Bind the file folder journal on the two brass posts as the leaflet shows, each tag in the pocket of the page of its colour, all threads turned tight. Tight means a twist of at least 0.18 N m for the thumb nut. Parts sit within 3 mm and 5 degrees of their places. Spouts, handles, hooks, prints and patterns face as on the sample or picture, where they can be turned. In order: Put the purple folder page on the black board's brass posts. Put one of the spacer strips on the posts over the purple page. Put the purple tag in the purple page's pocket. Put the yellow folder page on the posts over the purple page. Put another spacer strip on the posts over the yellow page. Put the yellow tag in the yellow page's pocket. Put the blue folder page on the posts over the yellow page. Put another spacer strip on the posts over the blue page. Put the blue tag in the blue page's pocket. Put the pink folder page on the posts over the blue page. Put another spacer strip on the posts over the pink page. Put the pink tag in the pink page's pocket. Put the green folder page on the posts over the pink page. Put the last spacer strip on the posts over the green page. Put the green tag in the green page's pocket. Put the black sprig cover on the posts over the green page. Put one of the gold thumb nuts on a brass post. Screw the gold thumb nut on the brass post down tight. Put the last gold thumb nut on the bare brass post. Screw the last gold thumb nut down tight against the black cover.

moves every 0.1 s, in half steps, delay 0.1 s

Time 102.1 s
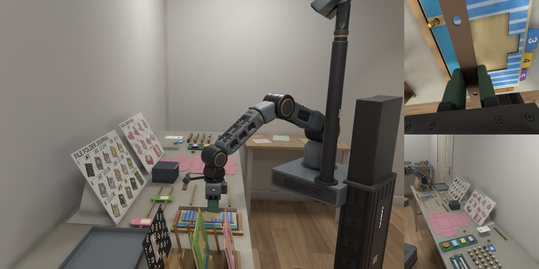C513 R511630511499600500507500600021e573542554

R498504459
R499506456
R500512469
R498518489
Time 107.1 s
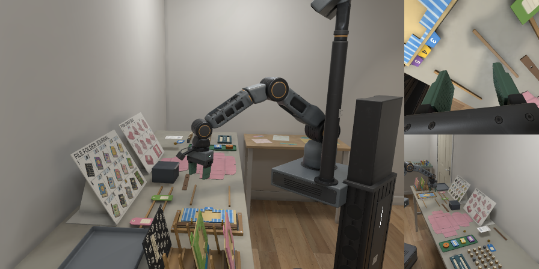C513 R497614555495600504422494562060e572527576

B517500479
R497500507 B530499463
B541498450
B551497440
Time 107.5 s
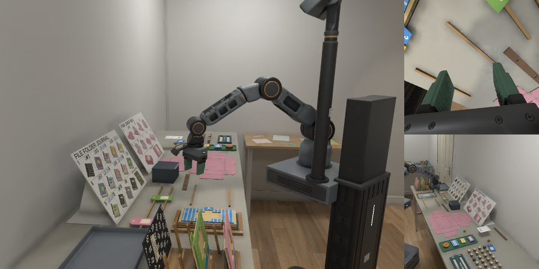C513 R488614579495600504428494570060e564527592

R500500503 B558497434
B561496429
B562496426
B561496428
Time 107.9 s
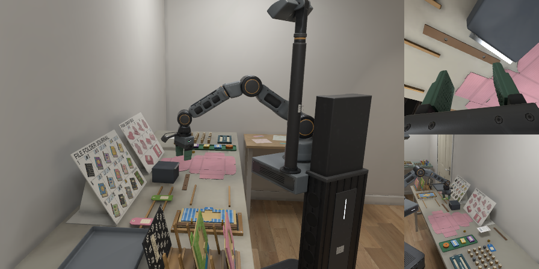C513 R475614632497600505445494583060e553527629

B557497435
B549497443
B540498453
B529499467
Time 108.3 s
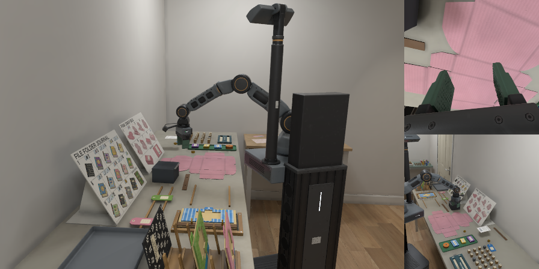C513 R473614679497600505460494592060e549527661

R500500496 B516499483
B507499495
R499498493 B508499500
B518500501
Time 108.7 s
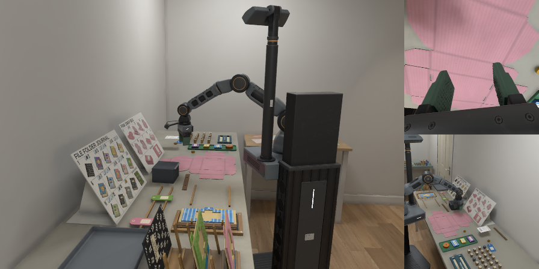C513 R473614687497600506463494593060e549527668

B530500502
R500502504500500500500 B540500503
B548500504
B555500506
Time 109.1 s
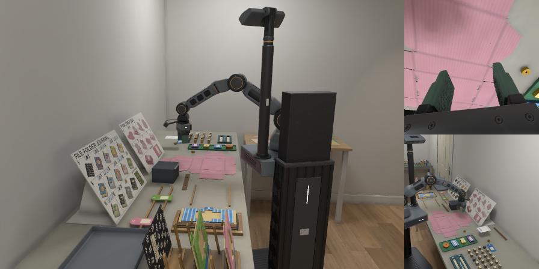C513 R470614702497600506463494593060e545527684

R501500503 B561500506
B565500506
B568500506
B568500507
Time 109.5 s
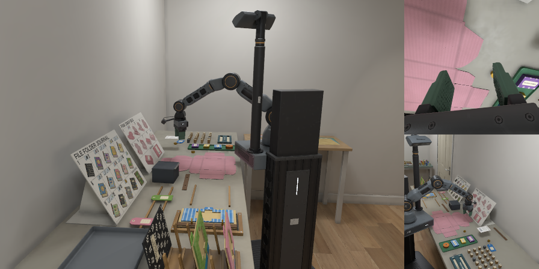C513 R463614727497600506461494592060e539527709

B568501506
B564501506
B560500504
B553500503
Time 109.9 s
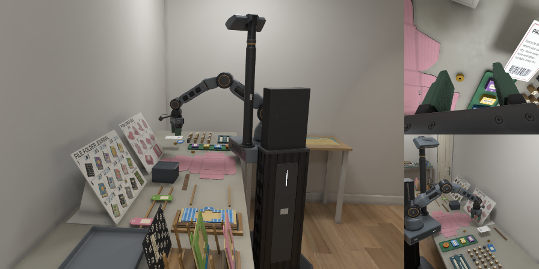C513 R455614752497600506460494591060e532527735

B546500504
B537500504
B528500502
B517500502
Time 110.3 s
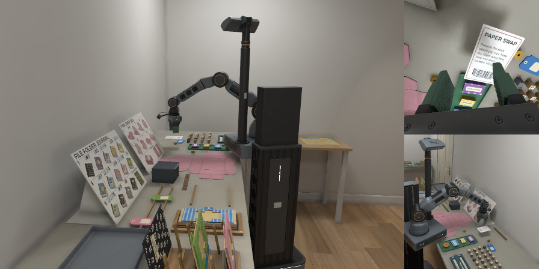C513 R451614767497600505459494591060e527527751

hold
hold
hold
hold
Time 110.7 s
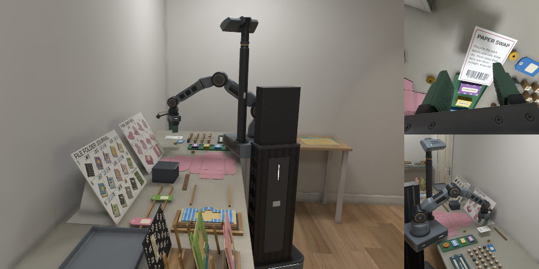C513 R450614768497600506459494591060e527527752

hold
hold
hold
hold
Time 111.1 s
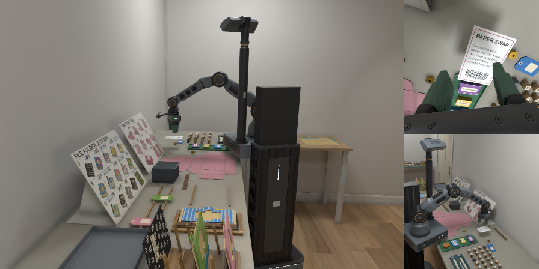C513 R450614768497600506459494591060e527527752

hold
R501500503
R502498513500492500500
R505494526498484499500
R510490546498476499500
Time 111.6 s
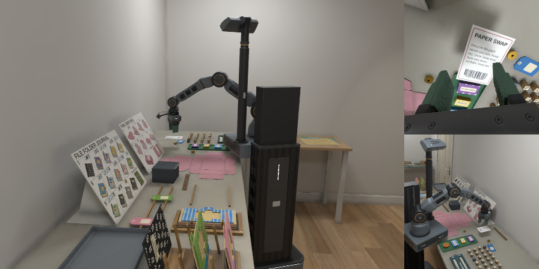C513 R451614770497600505456494589060e527527754

R511488563498468499500
R511490570499462497500
R511492570499462497500
R514496569498462499500
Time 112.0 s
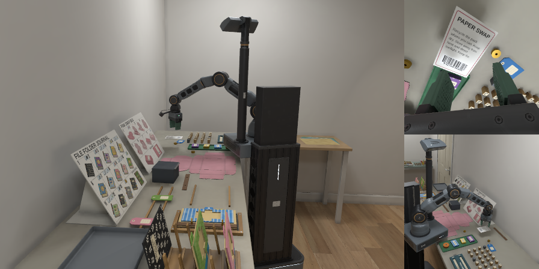C513 R453612783498600504435496576060e528527760

R514498569498462499500
R513506571499460497500
R511514570499460497500
R511532570499462497500
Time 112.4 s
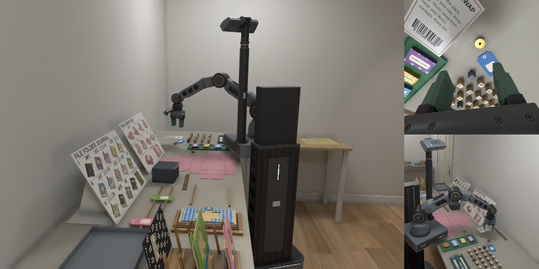C513 R455612798498600502416497555060e529531768

R513548571498462499500
R512566568497462498500
R511576563498466499500
R510568548501472498500
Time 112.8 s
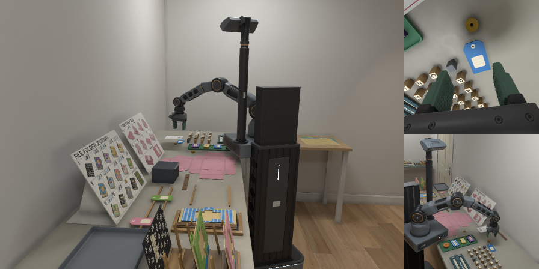C513 R458624813500600500404500529060e526542777

R507546535500482500500
R502522515500490500500
R501508506
hold
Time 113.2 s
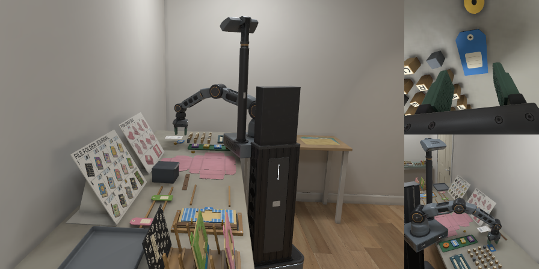C513 R459632819500600500402500517060e526548780

R500498500
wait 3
R500498500
hold
hold
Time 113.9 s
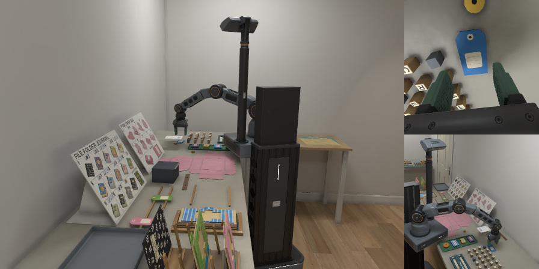C513 R459632819500600500402500518060e526548780

hold
R498514499500502500500
R497530498500504500500
R495546497500504500500
R495554497500504500500
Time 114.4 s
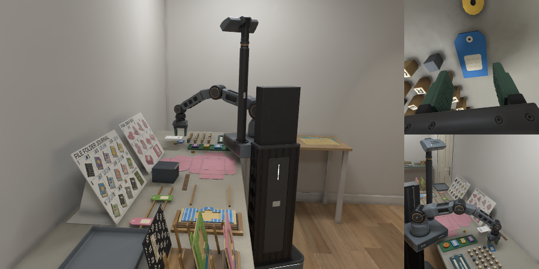C513 R458636819500600500402500519060e524552780

R498548499500504500500
R500532500
R500516500
hold
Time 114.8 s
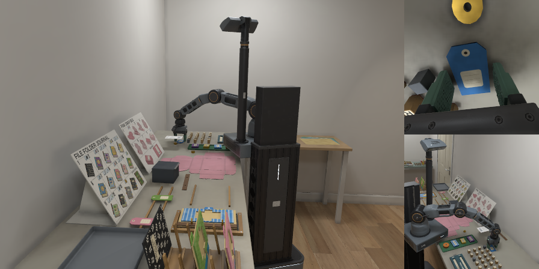C513 R458645819500600500402500521060e523557780

R500500500
R500500500500500500481
hold
hold
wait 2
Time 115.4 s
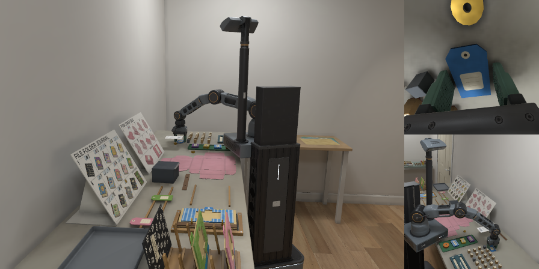C513 R458645819500600500402500521051e523557780

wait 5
R502500501
hold
hold
hold
R500482500
